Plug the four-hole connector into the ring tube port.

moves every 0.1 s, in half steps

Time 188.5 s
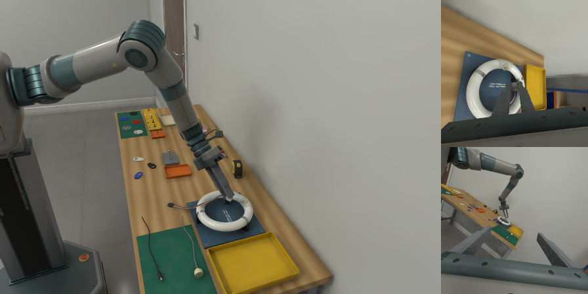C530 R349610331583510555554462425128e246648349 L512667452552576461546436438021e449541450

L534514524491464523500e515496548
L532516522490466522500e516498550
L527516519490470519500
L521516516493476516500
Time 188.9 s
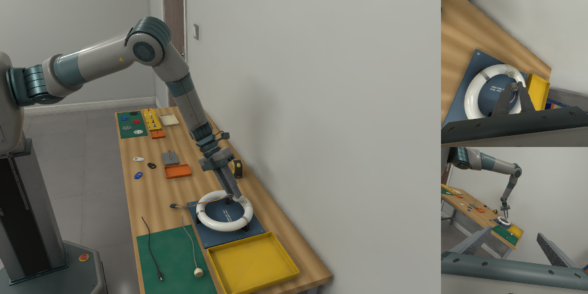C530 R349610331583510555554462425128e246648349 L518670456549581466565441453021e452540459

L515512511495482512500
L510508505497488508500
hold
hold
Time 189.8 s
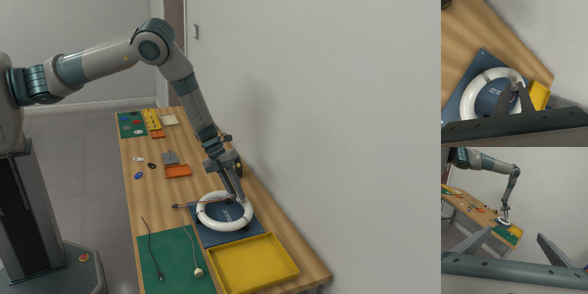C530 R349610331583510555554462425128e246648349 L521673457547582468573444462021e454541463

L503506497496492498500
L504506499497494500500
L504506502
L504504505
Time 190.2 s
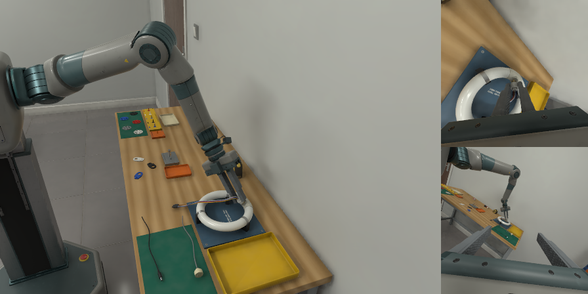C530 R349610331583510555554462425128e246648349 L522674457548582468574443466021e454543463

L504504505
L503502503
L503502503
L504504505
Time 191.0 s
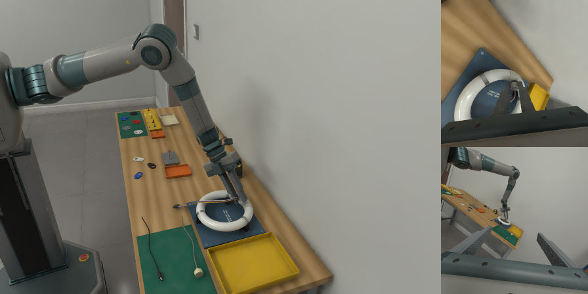C530 R348610331583510555554462425128e246648349 L523675457548581467574442466021e455545464

hold
hold
L509508508
hold
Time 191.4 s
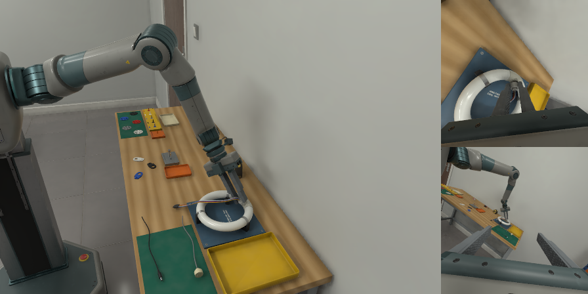C530 R348610331583510555554462425128e246648349 L523675457548581467574442466021e456545465

L509508508502498499500
L511510509499496498500
L512510511
L513512512e507514505
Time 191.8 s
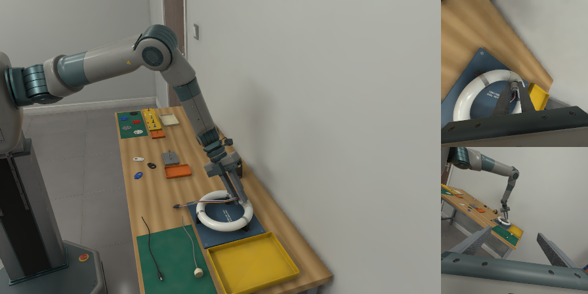C530 R348610331583510555554462425128e246648349 L524676457549581466574442467021e456546465

L515512511e505514503
L515512511e506516500
L515512511e505516496
L516514513e505516496
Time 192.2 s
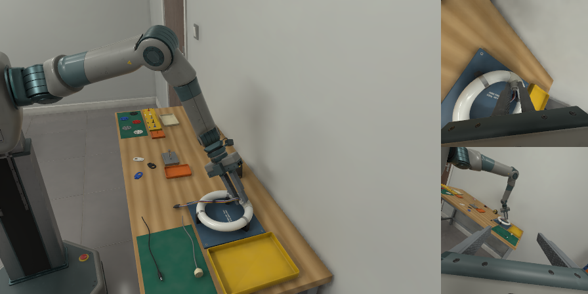C530 R348610331583510555554462425128e246648349 L524676458548581466574442467021e457546467

Le505516496
hold
hold
L506506508502498499500
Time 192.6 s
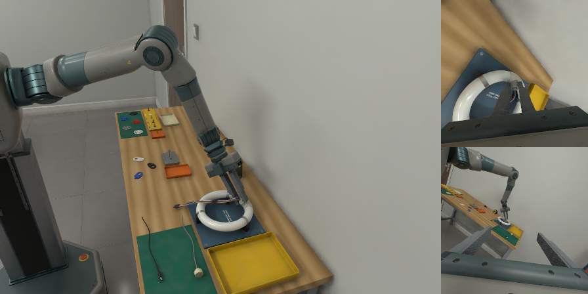C530 R348610330583510555554462425128e246648349 L524676458548581466574442467021e457547467

L500500503500500500510
L498498501500500500507
hold
hold
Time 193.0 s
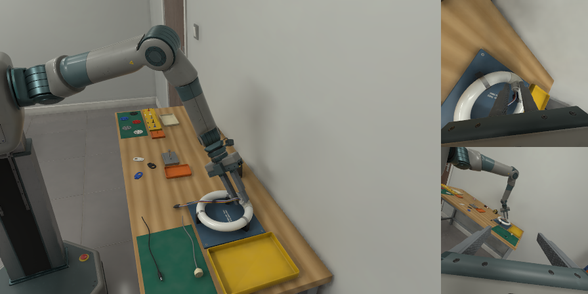C530 R349610331583510555554462425128e247648349 L524677458548581466575442468028e456546467

R494498500 L499494498
L496494493
L492494491500498500500
hold
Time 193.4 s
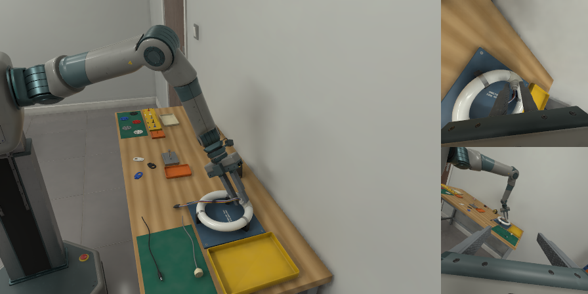C530 R349610331583510555554462425128e246648349 L524676457548581466575442468028e456545466

L495496497
R497498503 L497496500500500500500
hold
R496498501 L498496501500500500472
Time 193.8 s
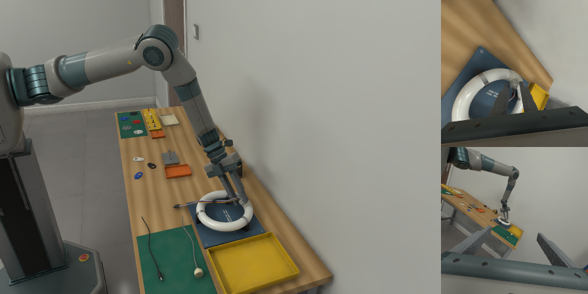C530 R349610331583510555554462425128e246648349 L523676457548581466575442468026e456545465

hold
hold
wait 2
L498498501500500497500
L500500503502500496500
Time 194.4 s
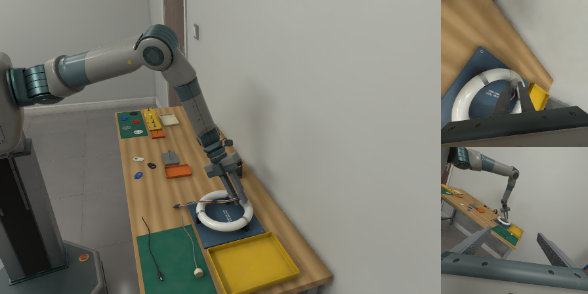C530 R349610331583510555554462425128e246648349 L523676457548581466575442468021e456545465

hold
L504502505
L505504506
L509508508e508512512
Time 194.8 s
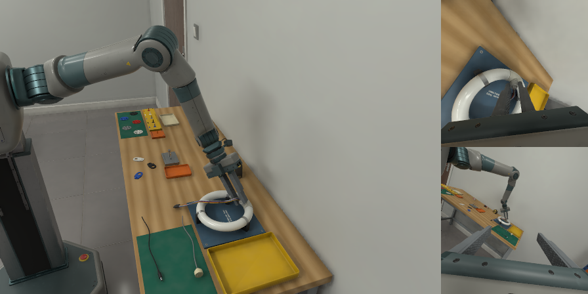C530 R349610331583510555554462425128e246648349 L523676457549580466574441468021e456546464

L515514511e510518515
L517516514e509520511
R503500503
hold
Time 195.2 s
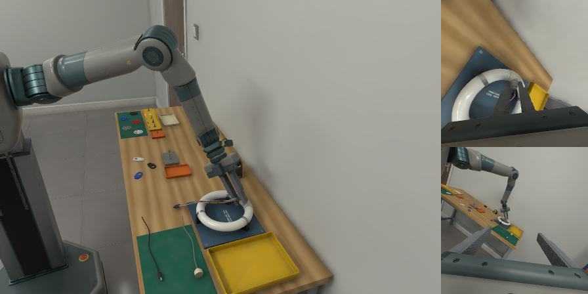C530 R348610330583510555554462425128e246648349 L524676457549580465574441467021e457547467

hold
L516516513
hold
L515514511
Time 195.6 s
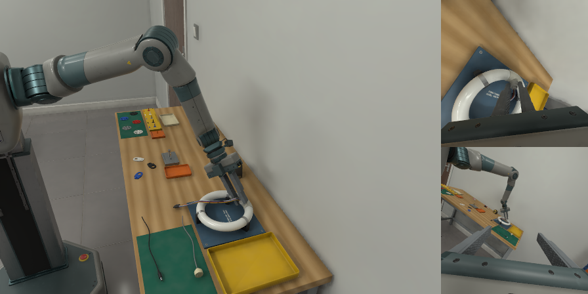C530 R348610330583510555554462425128e246648349 L524676457549580465574441467021e457547467

L509508508
L503502503
L498498501
L496496501
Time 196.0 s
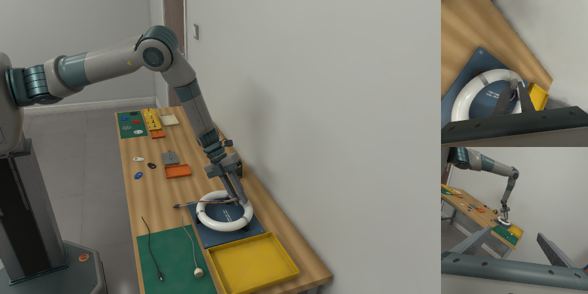C530 R349610331583510555554462425128e246648349 L524676457549580466574441468021e456546465

L496494501
R497498503
hold
hold
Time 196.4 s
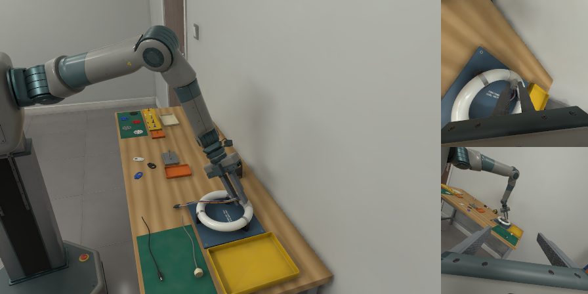C530 R349610331583510555554462425128e246648349 L524676457549580467574441468021e456545464

R496498501 L497496503500498500519
hold
L495490507
L491482511
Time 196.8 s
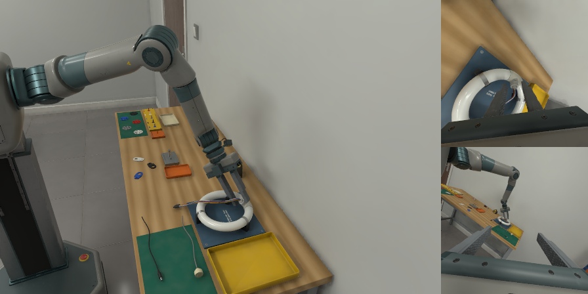C530 R349610331583510555554462425128e246648349 L523676457549581467575441468040e455545464

L484466519
L478450527e486456517
R496498501 L473430536e478438524
L471416543e472428532
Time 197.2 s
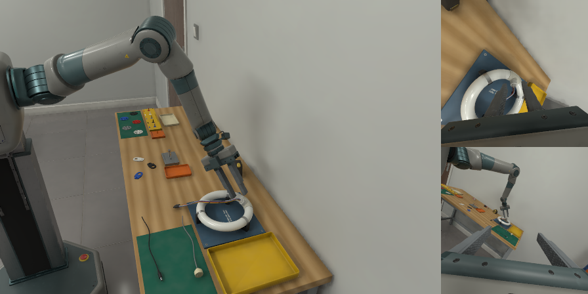C530 R349610331583510555554462425128e246648349 L521669461549580467574441468040e453538466

L472412545e466426529
L477416541e467432526
L482430531e470444520
L487446524
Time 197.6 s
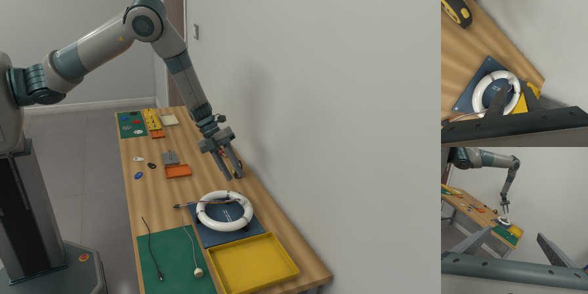C530 R349610331583510555554462425128e246648349 L517656467549580467574441468040e447526471

L492466515
L494482508
hold
hold
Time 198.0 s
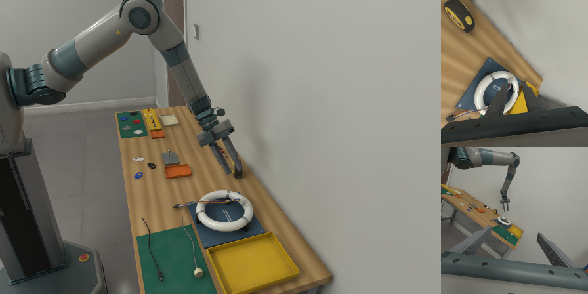C530 R349610331583510555554462425128e246648349 L516651469549581467575441468040e445523472

hold
hold
hold
hold
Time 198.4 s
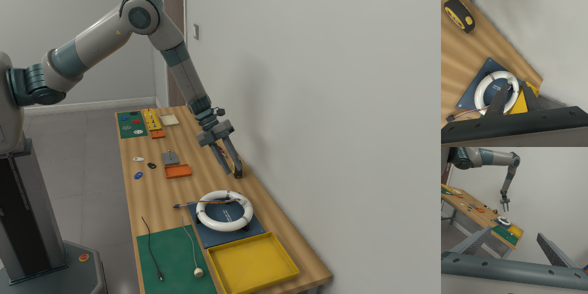C530 R349610331583510555554462425128e246648349 L516651469549581467575441468040e445523472

hold
hold
hold
hold
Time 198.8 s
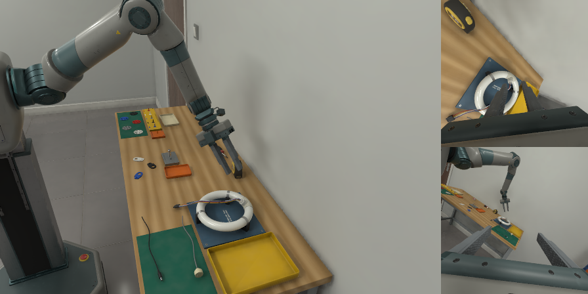C530 R349610331583510555554462425128e246648349 L516651469549581467575441468040e445523472

done
